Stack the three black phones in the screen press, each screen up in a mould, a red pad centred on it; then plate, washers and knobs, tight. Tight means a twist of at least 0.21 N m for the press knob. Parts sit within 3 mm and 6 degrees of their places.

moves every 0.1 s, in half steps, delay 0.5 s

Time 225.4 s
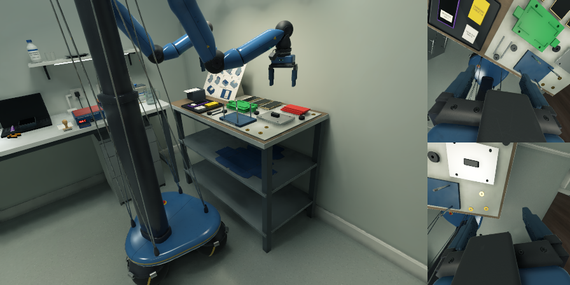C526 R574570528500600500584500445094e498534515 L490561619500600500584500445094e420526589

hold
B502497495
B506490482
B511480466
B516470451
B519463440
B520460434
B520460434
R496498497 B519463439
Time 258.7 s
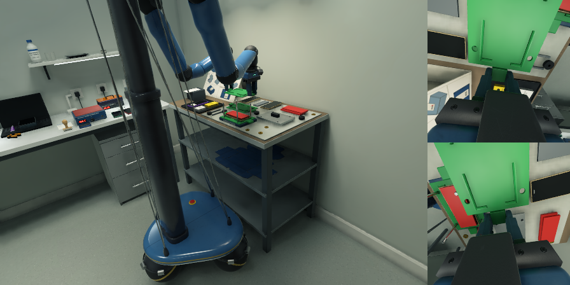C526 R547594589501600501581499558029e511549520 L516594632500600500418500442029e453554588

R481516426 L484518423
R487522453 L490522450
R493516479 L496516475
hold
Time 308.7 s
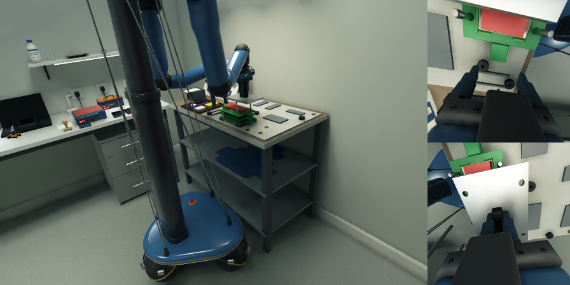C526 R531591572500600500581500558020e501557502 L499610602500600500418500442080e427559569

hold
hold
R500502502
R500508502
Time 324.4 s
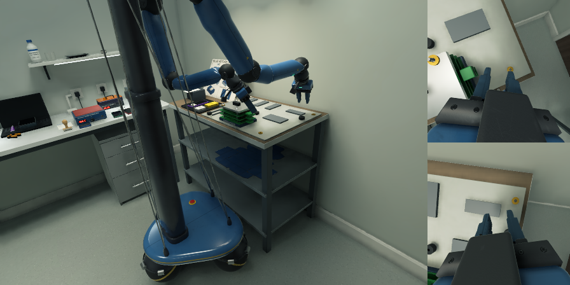C526 R616606569525590535581500442033e532546507 L541600534552586503505500400033e438559566

hold
hold
hold
R500500500
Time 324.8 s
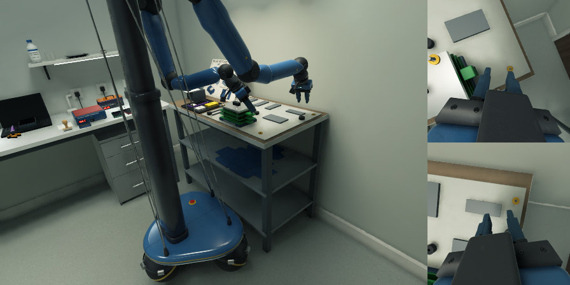C526 R615606570526590535581500442033e532546507 L540599534553585502504500400033e437559566

hold
hold
hold
R506500501 L511502506500506500500
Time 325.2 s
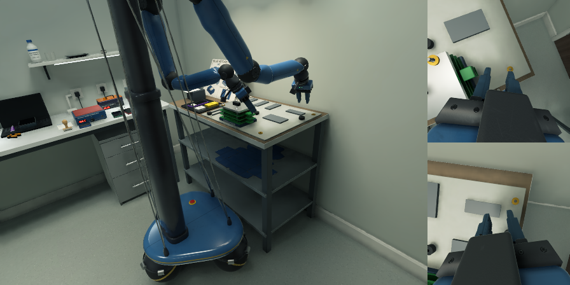C526 R615606570525590535581500442033e532546507 L541599534553585502504500400033e437559566

R512502502502500498500 L521508509500516500500
R522504501505500497500 L526514502500526500500
R531506499505500497500 L528518490502532500500
R536506500505500497500 L524518477502536500500
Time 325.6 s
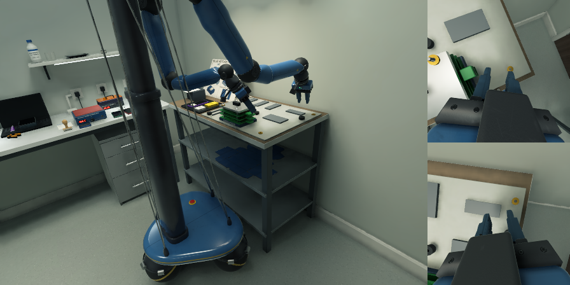C526 R615606570525590535581500442033e532546507 L540599534553585502504500400033e437559566

R536506500505500497500 L517520468500538500500
R534506501505500497500 L512520461500538500500
R532504501505500497500 L508518459500538500500
R530504501505500497500 L504518458500536500500
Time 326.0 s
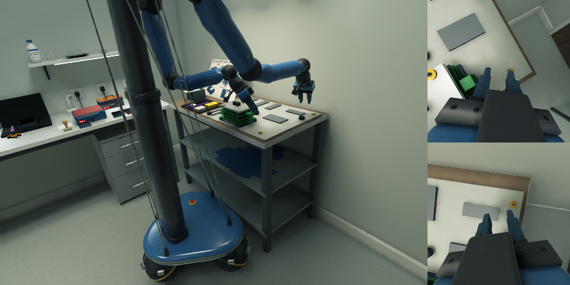C526 R619607570527589537581500442033e534544508 L545602535552585494489500401033e439559566

R528504500505500497500 L504516464500530500500
R516502500 L501510478500518500500
R506500499
hold
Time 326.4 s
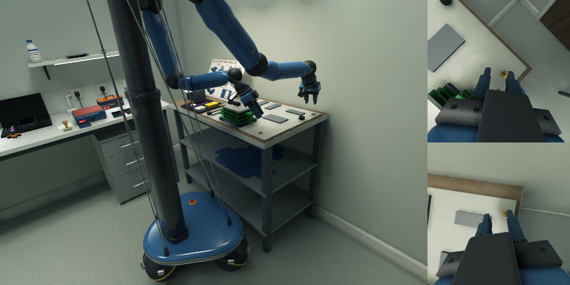C526 R627608570529587540581500442033e540540509 L549606527548586480461500408033e444558565

hold
hold
hold
R500504500 L500504500
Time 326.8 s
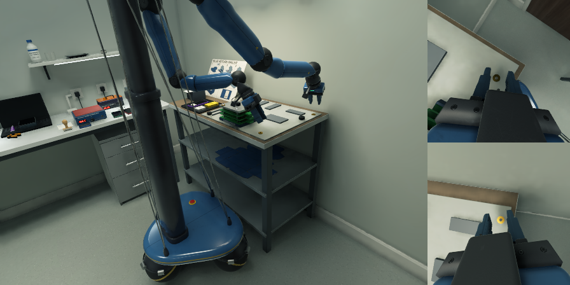C526 R632609570530585542581500442033e546536510 L549609521544585472445501416033e448557563

R500518500e498520500 L500518500e500518500
R498534500e498538498 L500534500e500536500
R498542500e498546498 L500540500e500544500
R502534500e498540500 L500534500e500540500
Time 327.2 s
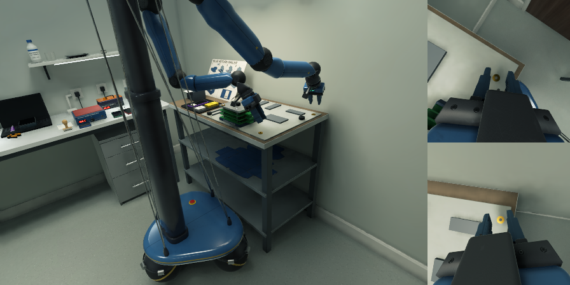C526 R632609570530585542581500442033e546536510 L549609521544585472445501416033e448557563

R500524500e500528500 L500524500e500528500
hold
hold
hold
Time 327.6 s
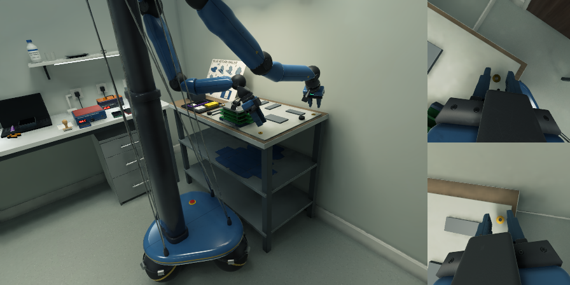C526 R631615570530585542581500442033e546540510 L549614521544585472445501416033e448561563

R500500500
hold
R500504502 L500506500
R499514504 L498516500
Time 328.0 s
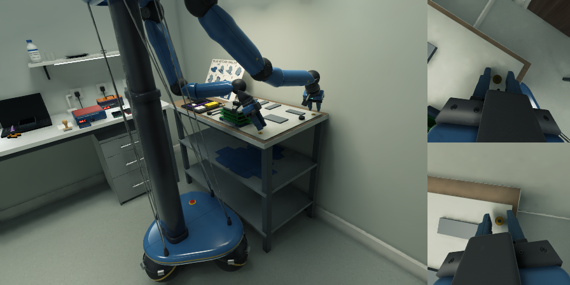C526 R632619570530585542581500442033e545546510 L549619521544585472445500416033e448567563

R497522504 L496524499
R498524502 L496524499
R498520500 L498518500
L500510500
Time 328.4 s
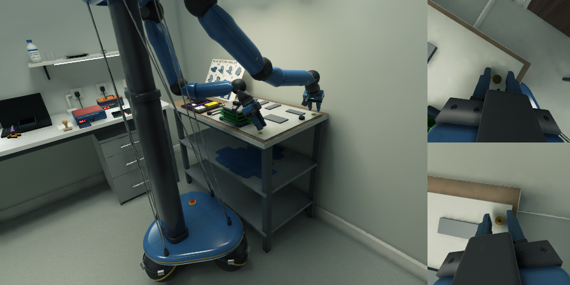C526 R632619570530585542581500442033e546545510 L549619521544585472445501416033e448567563

hold
R500500500500500500467 L500500500500500500467
hold
hold
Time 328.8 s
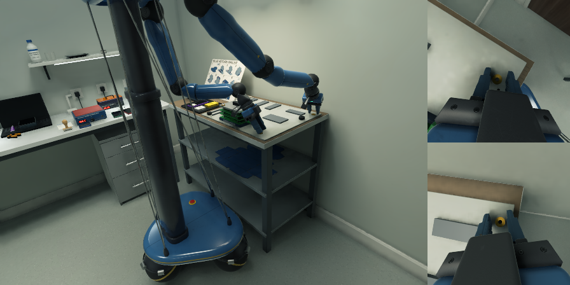C526 R631624571530585542581500442033e548543512 L549624521544585472445500416033e448567563

hold
hold
hold
hold
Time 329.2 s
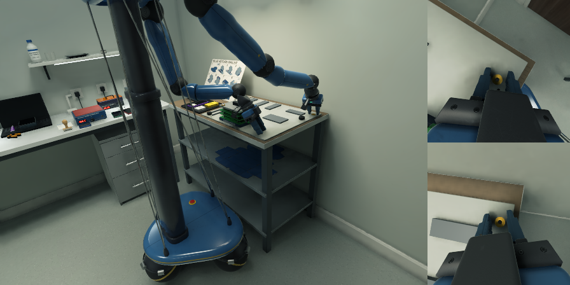C526 R631624571530585542581500442033e548542512 L549624521544585472445500416033e448567563

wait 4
R498500498
hold
hold
hold
R484480500500496500500 L496476514500496500500
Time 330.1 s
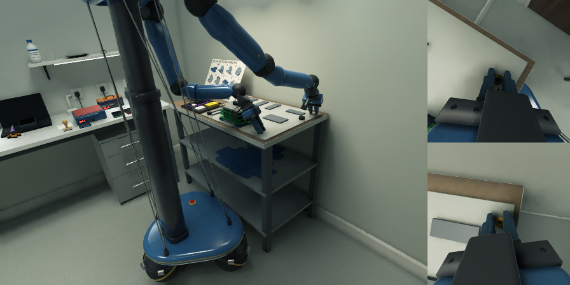C526 R631624571530585542581500442020e548542512 L549624521544585472445500416020e448567563

R464460496500494500500 L491450531500492500500
R440454493500492500500 L484436548500484500500
R419456489500488500500 L478434563500478500500
R405462489500484498500 L476432575500476500500
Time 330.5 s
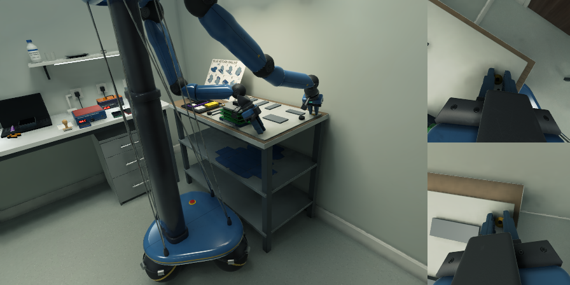C526 R631624570530585542581500442020e548543512 L549624521544585472445500416020e448567563

R401468489502482500500 L475432581500474500500
R399470488502482502500 L474436587500472500500
R397470488500482500500 L473442593500470500500
R396472490500484500500 L470454599502466500500
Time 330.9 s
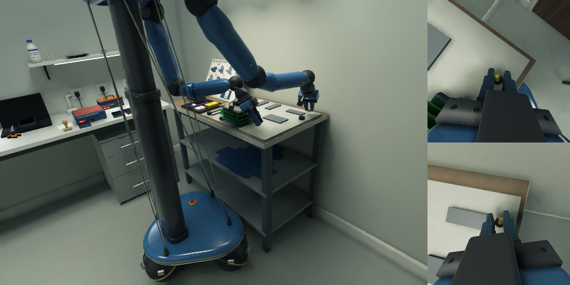C526 R622617569528586543584500446020e538552507 L547614529546585476453500412020e444568565

R394470490500484500500 L468466602502466500500
R395470488500482502500 L467476606500466500500
R397470488502482502500 L467484608500464500500
R397470488502482500500 L465496608502464500500
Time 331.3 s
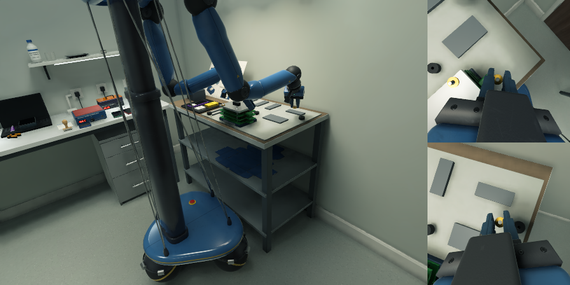C526 R600609566523585547590500457020e520563499 L541599548550585485472500404020e436569569

R397472488500482500500 L468508604502464500500
R395472486500482502500 L472514587502470500500
R395472488500482502500 L480512562502480500500
R395474488500482500500 L489510535500488500500
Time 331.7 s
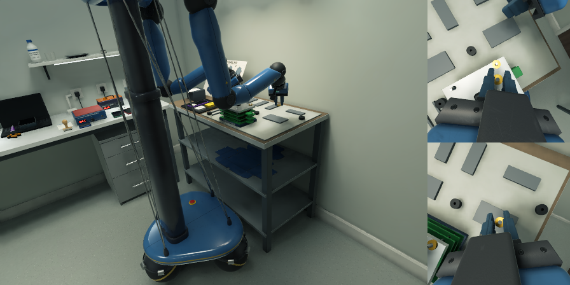C526 R577603564517585549595500468020e504568491 L534592570552585498497499400020e429569570

R395476488502482500500 L498504512500496500500
R397482486502482502500
R399492486500482502500
R419504489500486500500 L500500500
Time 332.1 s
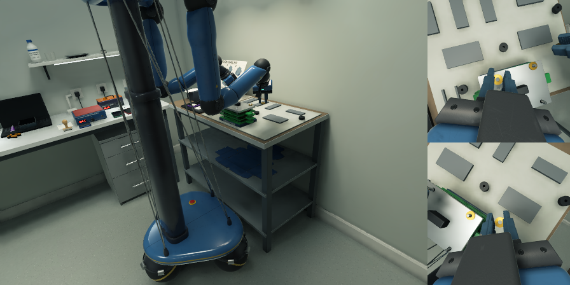C526 R555597561510585551598500481020e491569482 L527594590551585511520500402020e423569569

R444512493502490500500
R470512497
hold
hold
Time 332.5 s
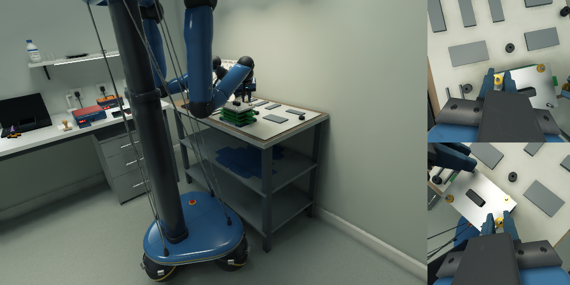C526 R532592558504585552600500493020e481568471 L527594593551585512523500403020e423569569

hold
hold
hold
R496508497 L500508502
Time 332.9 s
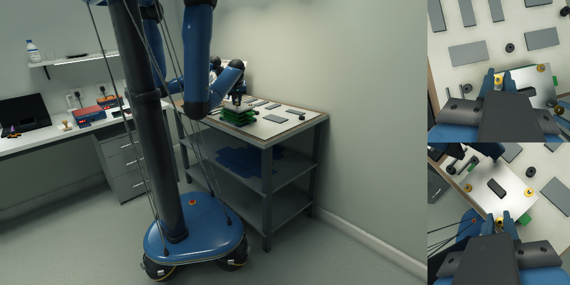C526 R522594557501585553600500499020e478566462 L527594593551585512523500403020e423569569

R495518495 L500518502
R496520497 L498520500
R498518500 L498516500
R500520500 L500520500
R500528498498500502513 L500528500500500500513
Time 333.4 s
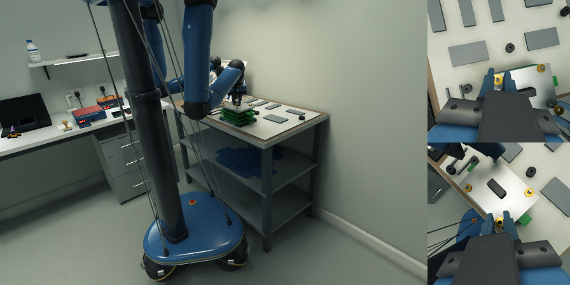C526 R522594557501585553600500499020e478566462 L527594593551585512523500403020e423569569

R500530498 L504520503
L504508503
hold
hold
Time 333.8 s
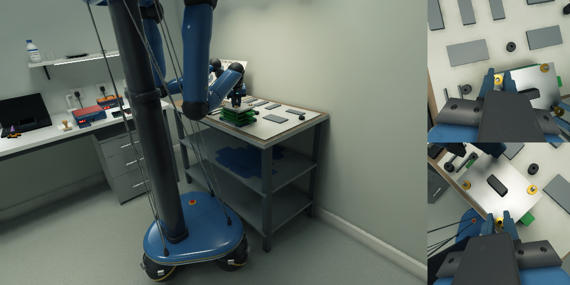C526 R521598556501585553600500499020e477565461 L527598593551585512523500403020e422569568

R500500502
hold
R500500500
hold
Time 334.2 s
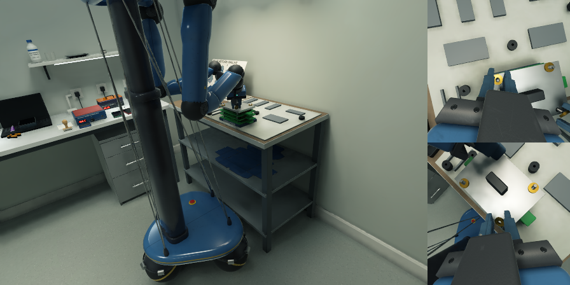C526 R521601556501585552600500499031e476565460 L527601593551585512523500403021e421569568

hold
hold
hold
hold
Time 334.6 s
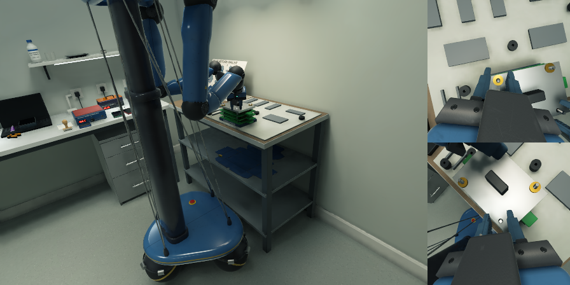C526 R521601556500585552600500499033e476565460 L527601594551585512523500403033e421569568

hold
hold
hold
hold
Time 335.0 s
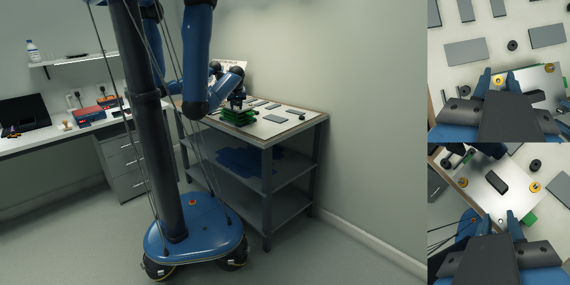C526 R521601556500585552600500499033e476565460 L527601594551585512523500403033e421569568

R498478498 L500478498
R495460493 L502452502
R492466489 L509432520500496500500
R489484478496498499500 L519426535500494498500
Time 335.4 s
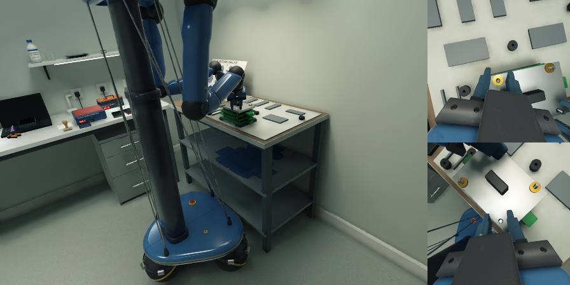C526 R521601556500585552600500499033e476565460 L527601594551585512523500403033e421569568

R479506454488492498500 L523428544501492496500
R470522431482488499500 L527432551503492496500
R467530414476486498500 L530430557503492496500
R464534403472484498500 L531428561501490496500
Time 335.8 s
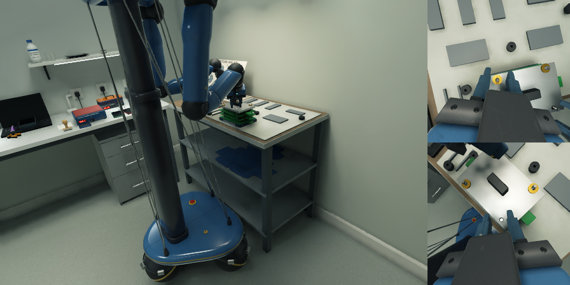C526 R520597555500585552600500499033e476565460 L527596594551585512523500403033e422569568

R465534399470482497500 L532428566501488494500
R469536398470482495500 L534430568503488494500
R475542401472482496500 L536430570503488494500
R478550406475484494500 L536432570503490494500
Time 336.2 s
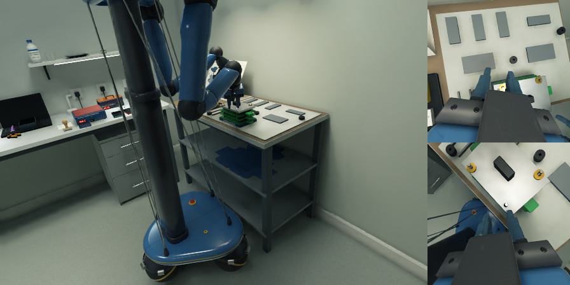C526 R516597546498589545600500504033e472563455 L532581603552584515528500404033e434569572

R481560412475484494500 L534432568503490494500
R482570418477484494500 L534432568503488494500
R485576425479486493500 L536430570503488494500
R487578429483486493500 L536430570503488494500
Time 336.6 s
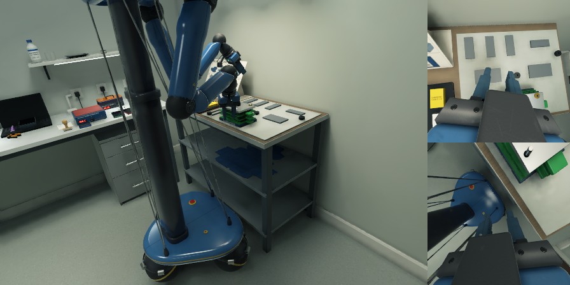C526 R508605524496597525598500517033e465556445 L539565617554582521536500407033e449566579

R484580435487486494500 L534430568505488497500
R479582440490484496500 L532428566505490497500
R477582442492482497500 L530424565503490494500
R476578448494484497500 L527428559503490494500
